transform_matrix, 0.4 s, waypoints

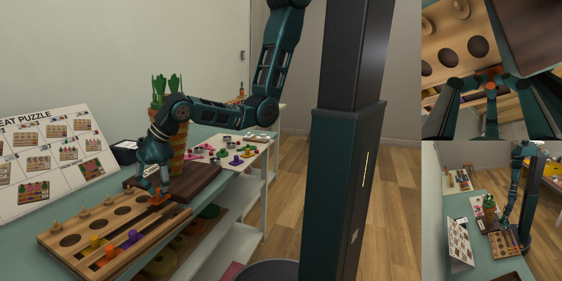R 225 395 835, 0 0 -100, -62 -78 0, 13, tips 0 -16 151, 11 7 152, -13 8 151. Base. Camera -354 741 1185, 69 -66 -30, -70 -72 -3
matrix: 0.783 -0.622 0.003 0.225 -0.622 -0.783 0.002 0.395 0.001 -0.003 -1.000 0.835; gripper: 0.013; thumb: 0.000 -0.016 0.151; index: 0.011 0.007 0.152; middle: -0.013 0.008 0.151
base: 0.000 0.000 0.000

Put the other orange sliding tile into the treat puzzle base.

matrix: 0.783 -0.611 0.115 0.223 -0.618 -0.786 0.025 0.392 0.075 -0.091 -0.993 0.820; gripper: 0.000; thumb: 0.000 -0.001 0.143; index: -0.007 -0.006 0.140; middle: 0.006 -0.005 0.139
base: 0.000 0.000 0.001
